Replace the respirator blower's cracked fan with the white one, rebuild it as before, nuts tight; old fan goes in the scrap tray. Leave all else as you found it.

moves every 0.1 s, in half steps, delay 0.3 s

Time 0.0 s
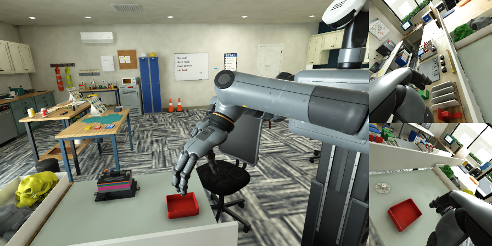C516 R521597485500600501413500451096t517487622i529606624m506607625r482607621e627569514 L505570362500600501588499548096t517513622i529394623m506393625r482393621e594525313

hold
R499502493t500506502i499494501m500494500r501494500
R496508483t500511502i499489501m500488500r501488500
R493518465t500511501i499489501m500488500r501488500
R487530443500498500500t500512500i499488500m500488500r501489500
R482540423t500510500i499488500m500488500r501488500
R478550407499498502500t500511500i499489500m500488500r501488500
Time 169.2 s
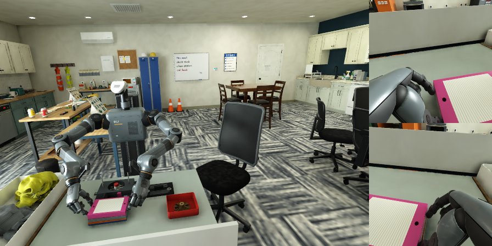C516 R374661445552585502494506400028t516516624i526576625m506544575r487540567e298612542 L427662452448585493477494597027t516484624i526423625m506456575r487460567e480614564

hold
Lt502501500
Rt503500500
hold
hold
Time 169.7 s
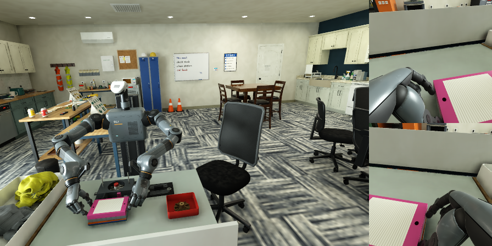C516 R374661445553585502494506400027t516517623i526577626m506544575r487540567e299612542 L427662452448585493477494597027t516484623i526423625m506456575r487460567e480614564

R506500502i500499499 L495500502
R502502501 L497500501
R496502500500498500500t504500500 L504502502
R489504500 L512504503
R488512497t501500500i500501500 L513512501
R493518497t498500500e500500500 L509518499t499500500
R498516499 L503518499
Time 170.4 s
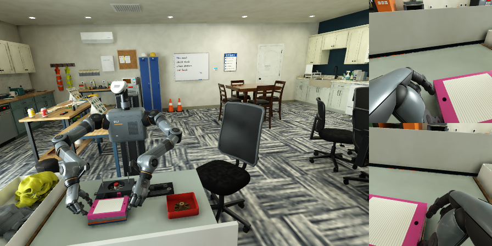C516 R374661445553585503495506400027t518516623i526576625m506544575r487540567e298612542 L427662452448585493477494597028t517484623i526423625m506456575r487460567e480615564

R498508499t498500500 L502512501
R499506502
hold
hold
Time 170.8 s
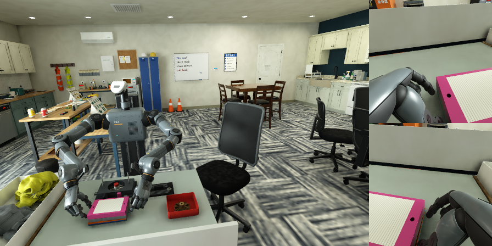C516 R372664444553585503495506400027t518516623i526576625m506544575r487540567e298612542 L429665452447585493477494597028t517484624i526424625m506456575r487460567e480616565

hold
R506500500503500499500 L494500500
R511500500 L488500497
R513498501 L486502498
R513500501 L487502499
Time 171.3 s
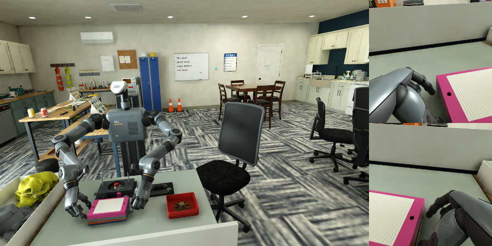C516 R372665444553585503495506400027t517516623i526576625m506544575r487540567e298612543 L429666452447585493477494597028t517484623i526424625m506456575r487460567e480616565

R513500501 L487500499
R514500503 L485500500
R514500503 L485500500
Ri500500501
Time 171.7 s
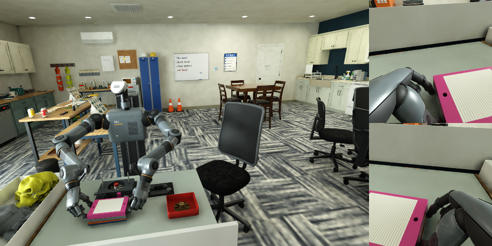C516 R374665444553585503495507400027t516516623i526576625m506544575r487540567e300613542 L427666452448585493477494597028t517484623i526424625m506456575r487460567e479617564

R514496503t502500501 L485496500
R514492503 L485492500
R514486503t503499500 L485484500t502500500
R514480503t503499500 L486480503
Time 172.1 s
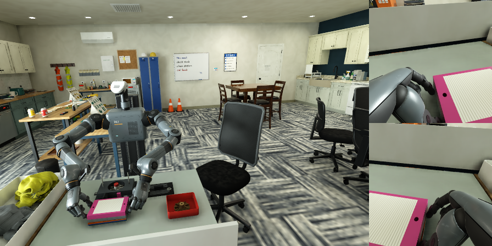C516 R374665444552585503494507400027t515517623i526576625m506544575r487540567e300613542 L427666452448585493476494597028t516484623i526423625m506456575r487460567e479617564

R513480505 L486480503
R513484505t504499500 L484486502
L485490500
Rt504498500 Li500501500
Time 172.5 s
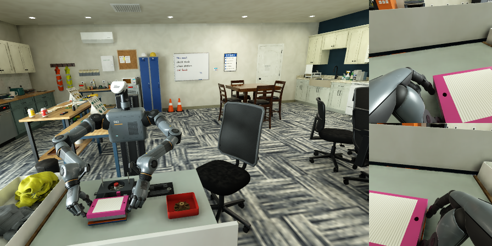C516 R374662444552585503494507400027t516517624i526576625m506544575r487540567e300612542 L427664452448585493476494597027t516483623i526423625m506456575r487460567e479616564

Lt503500501
Ri500500499
Lt503501501i500502500
R514494503
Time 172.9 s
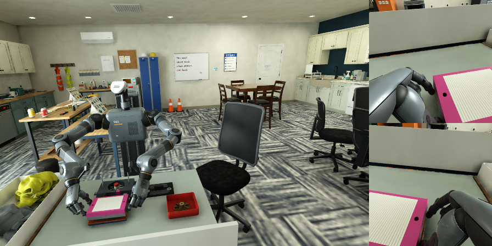C516 R374661444552585503494507400027t516516623i526576625m506544575r487540567e299611542 L427663452448585493476494597027t516483623i526423625m506456575r487460567e479615564

R514492503t505499501 L487492501t504501500e499492497
R514484503 L487484501
R514476503i500501501 L484476502
R513466505 L486468503
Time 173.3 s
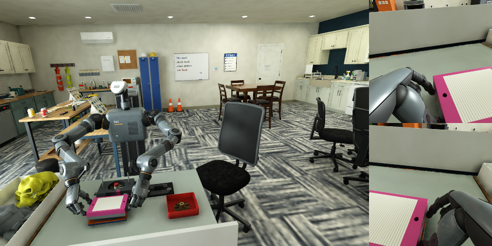C516 R374661444552585503494507400028t516515623i526576624m506544575r487540567e299611542 L427662452448585493476494597027t516484624i526424625m506456575r487460567e480615564

R513458505t505500500 L485460505t505501500
R513452512498500499500 L483452510
R509446519 L482444517
R509442530499498497500t506500500 L481440529
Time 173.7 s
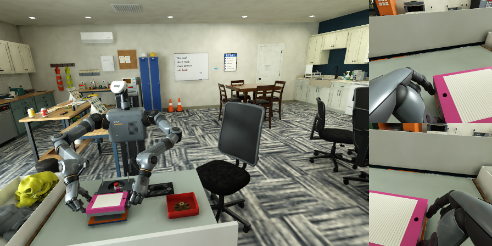C516 R374656444552585503495507400027t516516624i526576625m506544575r487540567e299609542 L427658452449585493476494597027t516484624i526423625m506456575r487460567e480613564

R507442540e471472512 L479444541499500502500
R505448552 L478450554t505501500
R505454562499498497500 L477454562e537480530
R503466572t507499501 L475464572
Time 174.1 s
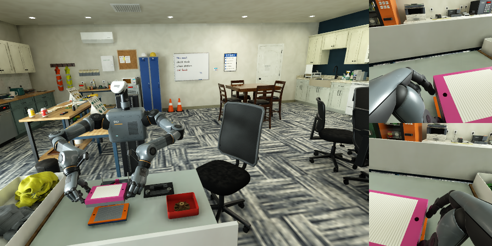C516 R374645448552585503495507400027t516516623i526577625m506544575r487540567e295605543 L426647456449586493476494597028t516484623i526423625m506456575r487460567e484609565

R500472578 L474472580
R501482582502496496500 L472482584500500504500
R500490584 L474490584t506501501
R501496582t508500500e463480537 L475496583
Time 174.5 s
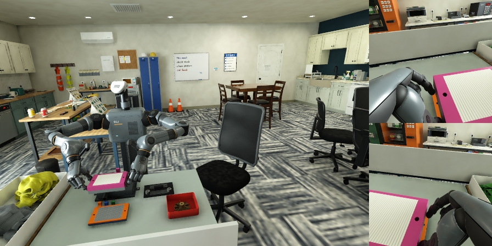C516 R372637462552586503495506400028t516516624i526577625m506544575r487540567e286600549 L424638470449586492475495597028t516484623i526423625m506456575r487460567e492605572

R503496577 L475496576499502502500
R504498569 L476498568
R504500558501496498500i500500499 L476498557501500503500i500502500e517490527
R505502545t509500500 L479502545t507501500e510492517
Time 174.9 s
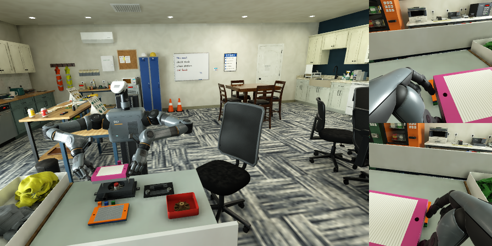C516 R370635478552585503496506400028t516516624i526577625m506544575r487540567e276597558 L422637487449585491474494596027t516484624i526423625m506456575r487460567e500605582

R507506535502498496500 L482506534
R510508524 L485508522
R512508513t509500500i500499500 L487508512
R511506509 L486506507
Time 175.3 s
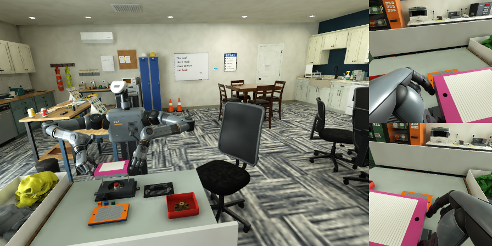C516 R368636489552586504498506400028t516516623i526577624m506544575r487540567e270593565 L420637498449585491473494596027t516484624i526424625m506456575r487460567e504603589

R513502505t504503500i500498500m500500499r500500499 L486504503
R513500505t502504500i500497500m500500497r500500497
Lt508500501
Rt502504500m500500497r500500497
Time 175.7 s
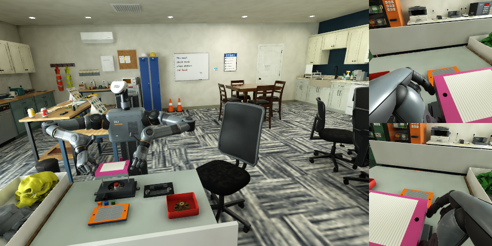C516 R368638491552585505498507400028t516516623i526577624m506544575r487540567e269594566 L420639500449585491473494596027t516484623i526424625m506456575r487460567e505604590

Rm500500497r500500497
hold
R514498508499500497500 L488500502498504504500t506499500i500499500
R514500508498500499500 L489502500
R514504508498500499500 L490506498498504504500
